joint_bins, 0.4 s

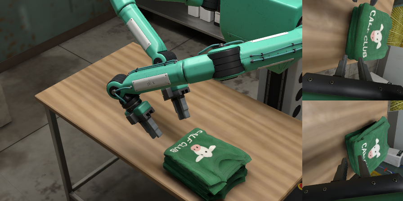R joints 107 38 -129 126 -119 20 109, 479 -39 117, 19 63 -75, 2 76 65, 26. L joints 94 -18 -123 46 105 -108 -120, 617 -43 115, -17 64 -75, 2 77 64, 26. Torso joints 625. Base. Camera 1412 843 1177, -52 -59 -61, -72 69 -5

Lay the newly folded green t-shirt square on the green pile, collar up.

136 129 136 133 152 143 113 172 139 136 136 142 133 129 131 154 129 128 128 128
